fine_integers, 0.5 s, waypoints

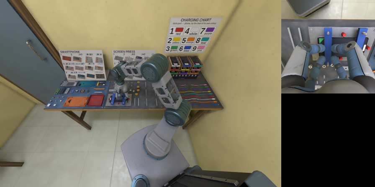R 503 45 69, 0 0 -100, 94 33 0, 30, tips 0 -24 157, 24 0 157, 0 24 158, -24 0 157. Base. Head -27 52. Camera 7 129 716, 55 -28 -79, -45 -89 0
50260,4547,6914,-18161,-25575,-14,2957,0,-2443,15727,2393,0,15727,0,2415,15750,-2418,0,15737,0,0,0,-4633,9074

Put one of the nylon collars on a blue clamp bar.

50673,3792,7723,-18388,-25416,-23,2298,0,-1942,15726,1893,0,15727,0,1915,15750,-1918,0,15737,15,0,-2,-4630,9073
